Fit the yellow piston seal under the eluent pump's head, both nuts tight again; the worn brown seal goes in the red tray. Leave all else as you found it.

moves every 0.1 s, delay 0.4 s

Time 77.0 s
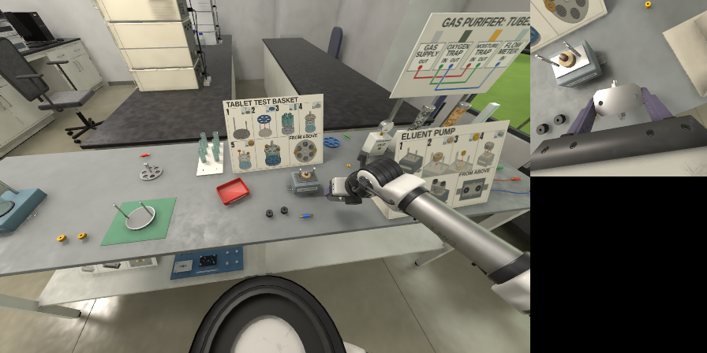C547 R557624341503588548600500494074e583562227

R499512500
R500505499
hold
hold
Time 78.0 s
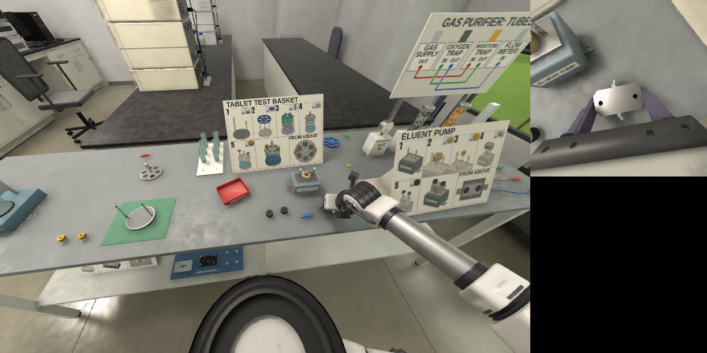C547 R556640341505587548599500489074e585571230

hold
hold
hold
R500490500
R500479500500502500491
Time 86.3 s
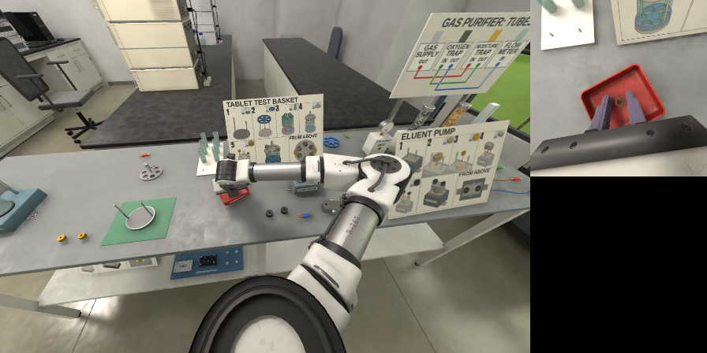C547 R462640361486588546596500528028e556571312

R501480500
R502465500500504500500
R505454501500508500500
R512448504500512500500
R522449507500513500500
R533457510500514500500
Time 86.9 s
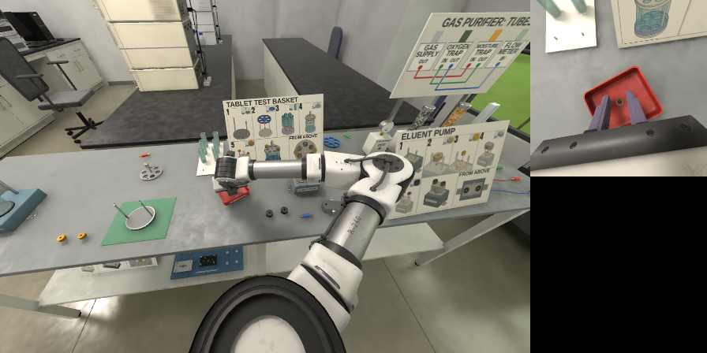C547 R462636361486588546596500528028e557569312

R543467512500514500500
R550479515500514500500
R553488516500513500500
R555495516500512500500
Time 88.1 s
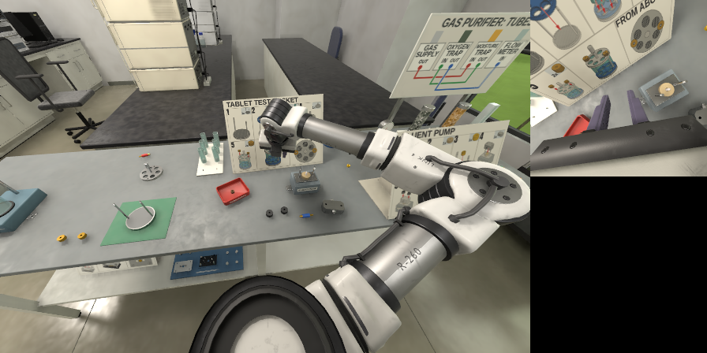C547 R510606376510587547598500479031e572557288

R555501516500510499500
R555501516501510500500
R555500516501511500500
R555500516500511500500
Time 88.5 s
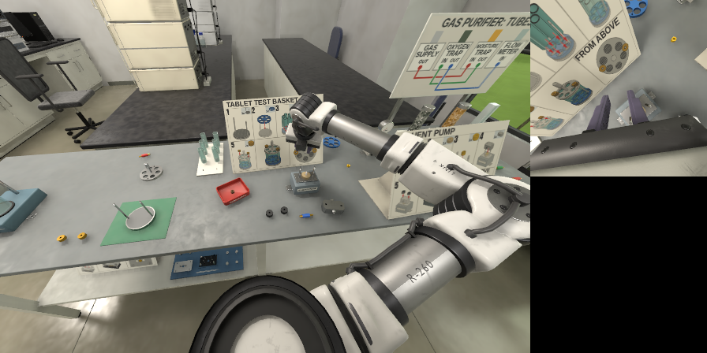C547 R533605383518588545593500463031e575558282

R555501516500511499500
R555506516500511499500
R553512515500512500500
R546523514500513500500
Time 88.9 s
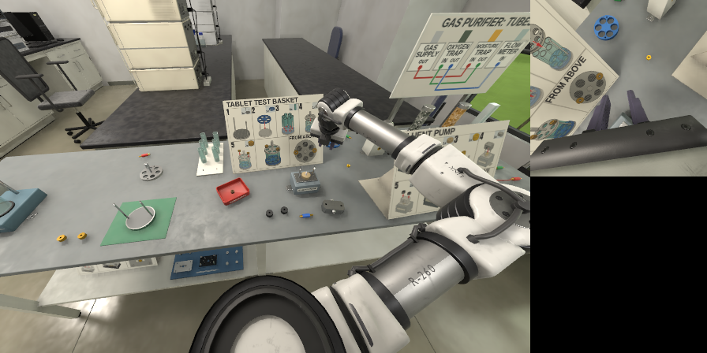C547 R557606390524587542586500449031e577560281

R539534512500514499500
R526544509500513499500
R515547505501512499500
R506538502501509499500
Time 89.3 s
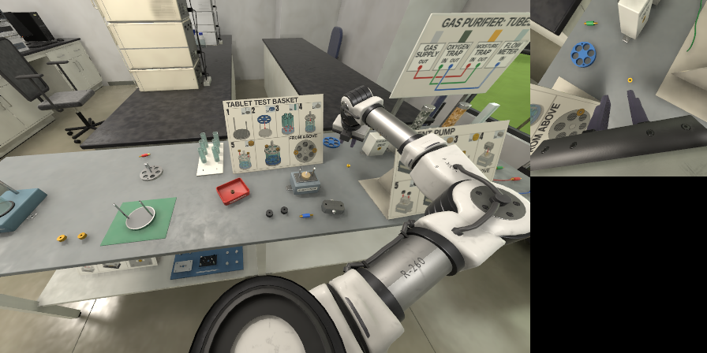C547 R580608397531588537577500436031e575563286

R501525501500505499500
R500512500500502500500
hold
hold
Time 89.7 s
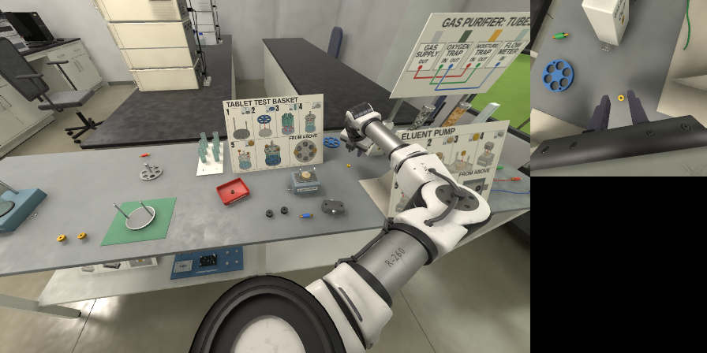C547 R592624400537588531563500423031e573571292

hold
hold
R500506501
R500512502500500500497
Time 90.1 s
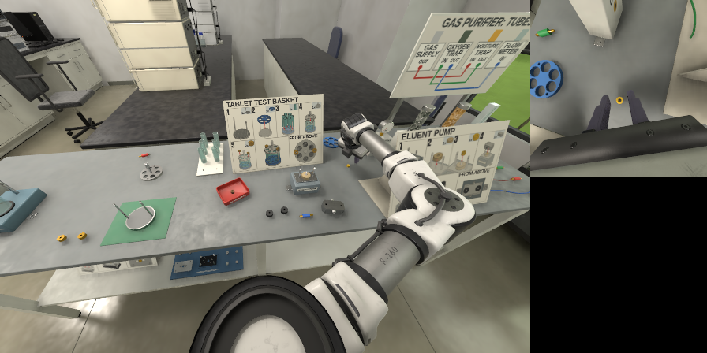C547 R593631400539587529560500420031e573575293

R499518502
R499518502
R500516501
R500512500
R500506500
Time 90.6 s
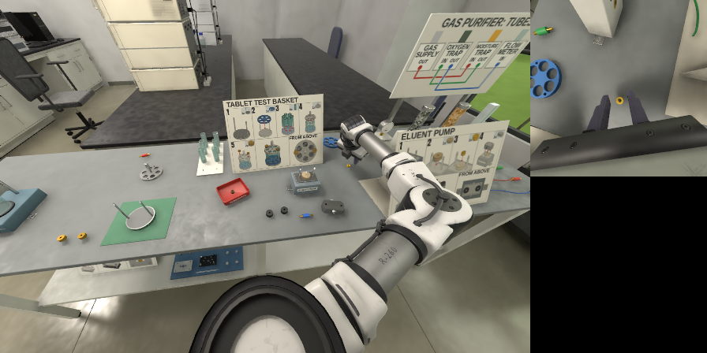C547 R593634401539587529560500420031e573576294

R500502500
hold
R500500500500500500472
hold
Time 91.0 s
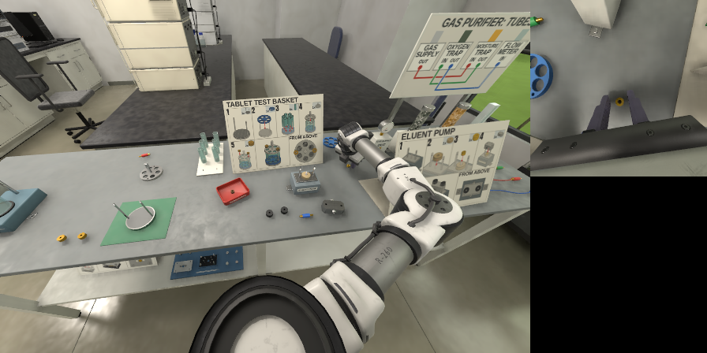C547 R593640401539587529560500420031e572579294

hold
hold
hold
hold
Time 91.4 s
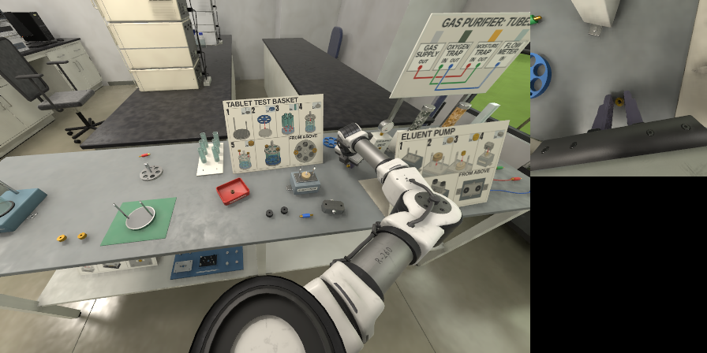C547 R593641401539587529560500420014e572579294

R500491500
R500480500
R499464499500503500500
R497453498500507500500
R490447495500509500500
R483449491500511500500
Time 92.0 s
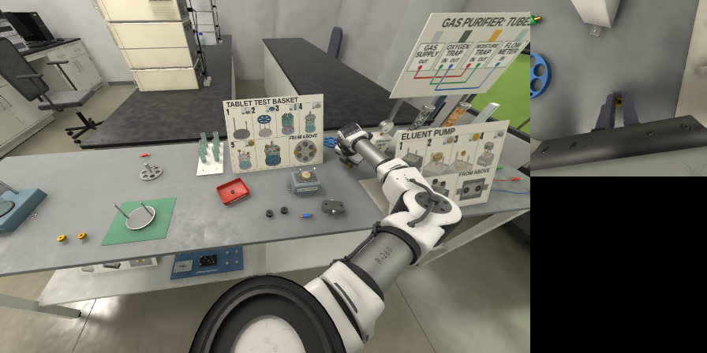C547 R593639401539587529560500420013e572579294

R472456485500512500500
R463466479499512500500
R456478475499511500500
R452488473499511500500
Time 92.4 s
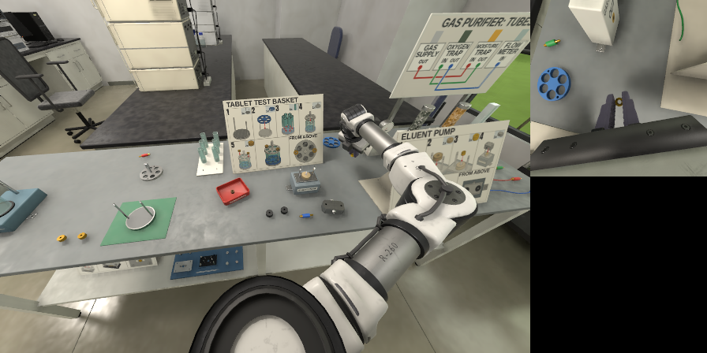C547 R591622400541587526553500415013e571569294

R450495472500510500500
R449499471500509501500
R450501471499509501500
R450502471499509501500
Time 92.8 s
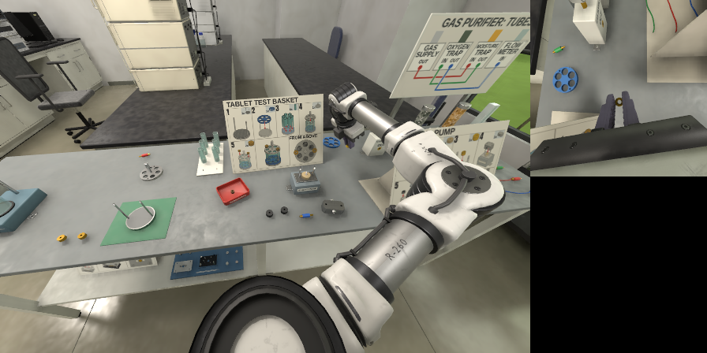C547 R576607392545587519538500408013e570559293

R451504473499509500500
R455509475499508500500
R468519482499506501500
R483528490
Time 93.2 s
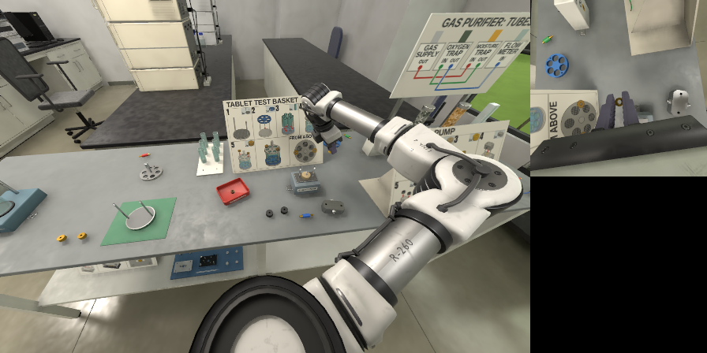C547 R556605380547587513526500403013e569555292

R494528497
R498522500500501500500
R499513500
hold
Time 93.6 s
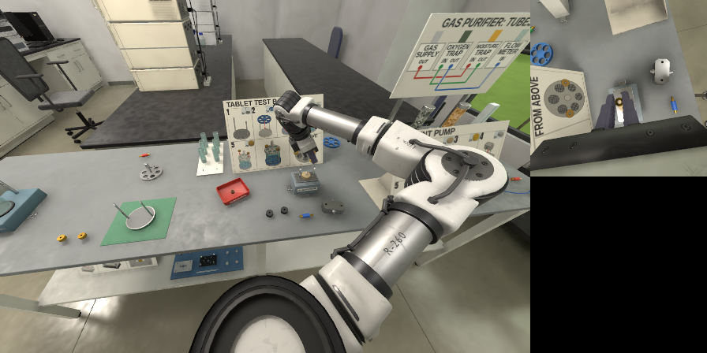C547 R538609370549587507515500401013e567554295

hold
hold
R500503500
R500507500
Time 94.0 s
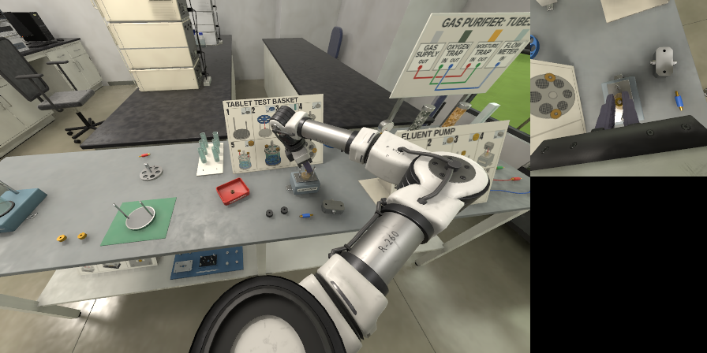C547 R536618369549587506513500401013e567559297

R500509500
R500508500
R500508500
R500507500
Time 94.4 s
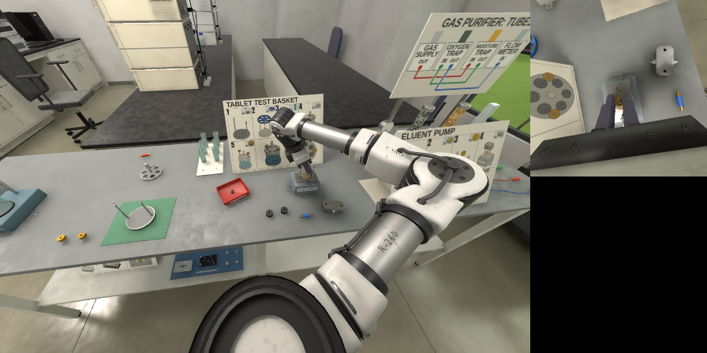C547 R536619369548587506513500401013e567559297

R500505500
hold
hold
R500502500500500500515
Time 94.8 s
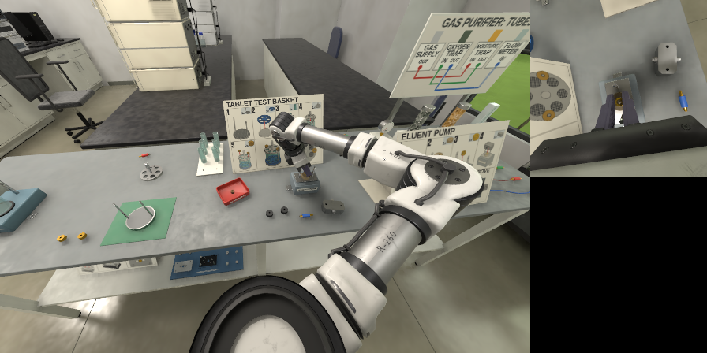C547 R536623369548587506513500401013e567561297

hold
hold
hold
hold
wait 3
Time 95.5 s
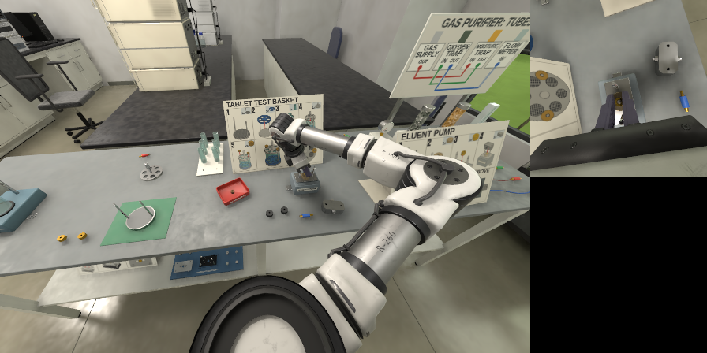C547 R536623369549587507513500401015e567561298

R501492500
R501481500
R501468499500499500500
R503462495500496500513
R514470482500484500500e517488466
R525484468500472500527
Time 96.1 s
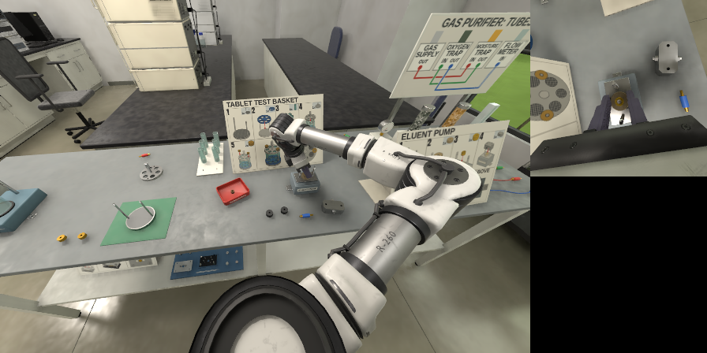C547 R536622369548587506513500401028e567561297

R532496458500464500500
R532504456500460500527
R531516458500456500500
R527526464500453500517
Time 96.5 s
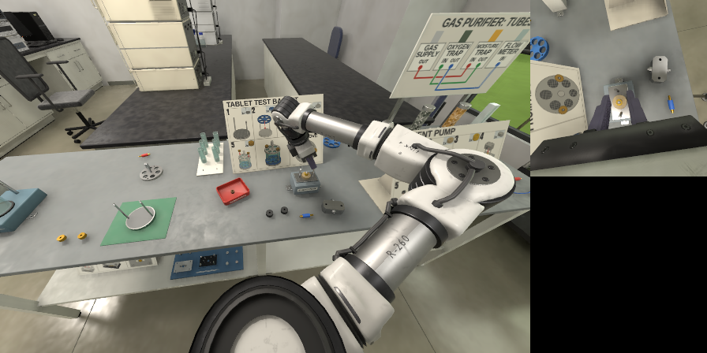C547 R539609366548587511523500403031e570554290

R518537476500455500500
R509542488500460500506
R503537496500470499500
R501525499500481499500
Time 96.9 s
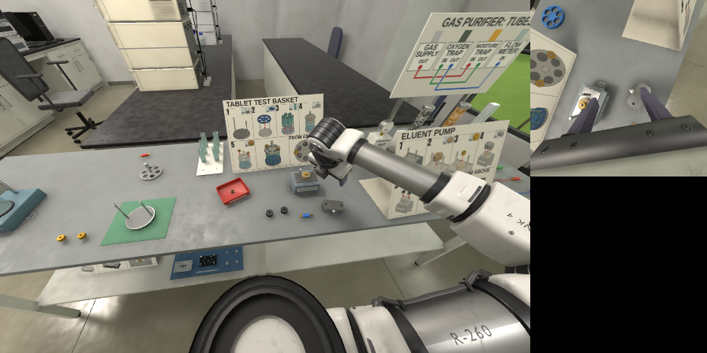C547 R552611348534587535572500431073e584560253

R500512500500491500500
R500504500
hold
hold
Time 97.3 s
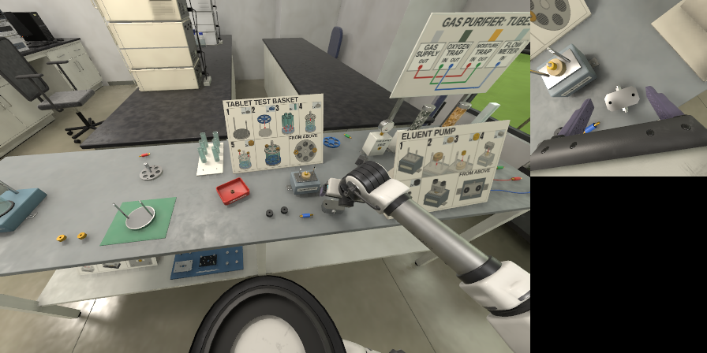C547 R556626342509587548598500481092e585577229

hold
R500507500
R501513500
R500518500500499500500
R500520500
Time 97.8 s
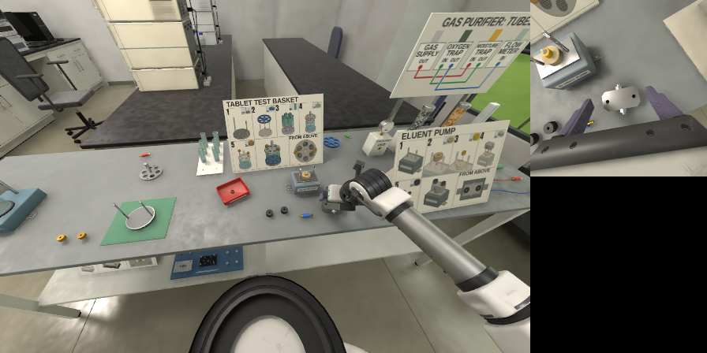C547 R556629342505587549599500489092e585579228

R500519500
R500514499
R500508499
hold
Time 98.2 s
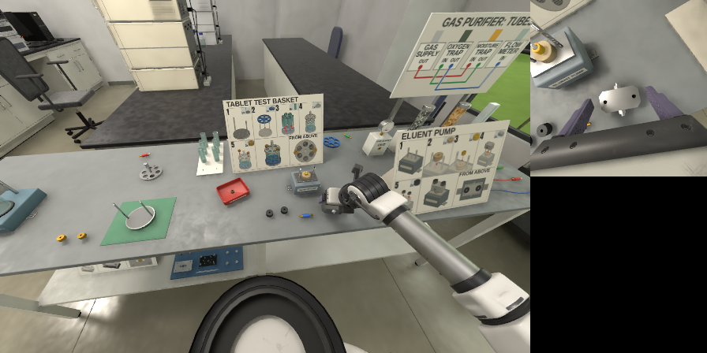C547 R556634341505587549599500489092e585582228

hold
R500499500500500500460
R500499500500500500460
R500500500500500500460
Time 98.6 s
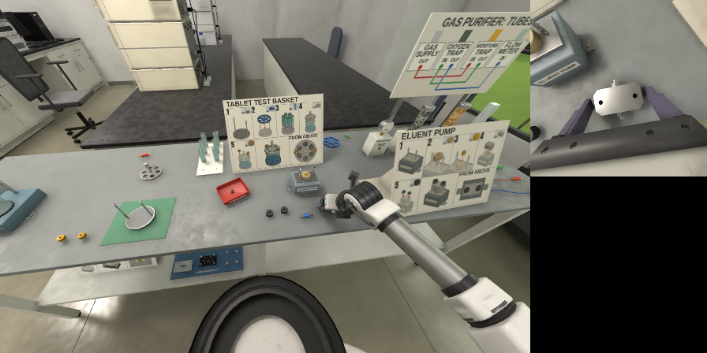C547 R556640341505587549599500489092e585585228

hold
R500500500500500500460
R500500500500500500460
R500500500500500500490
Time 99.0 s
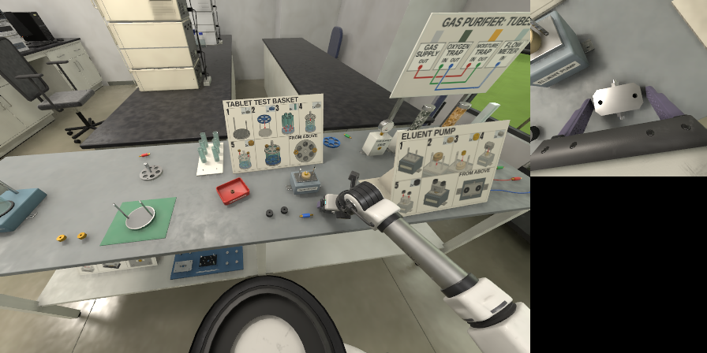C547 R557640341505587549599500489092e585585228

R500500500500500500490
R500500500500500500490
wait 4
R500491500
R500479500500499500500
R500462501500497499500
R500449500500495499500
R498443502500494500500
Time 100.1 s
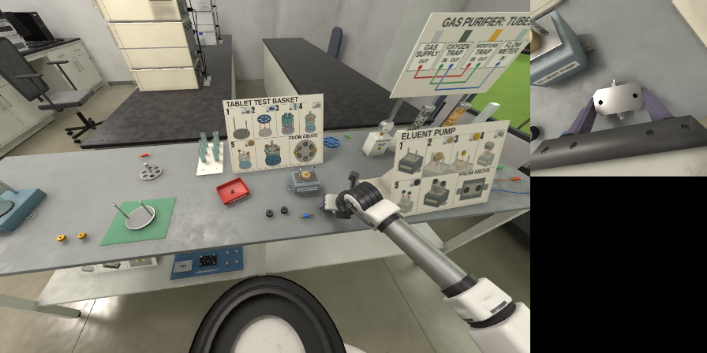C547 R557640341505587549599500489074e585585228

R494445507501493500500
R485456520501493500500
R475468532500492500500
R468482540500493500500
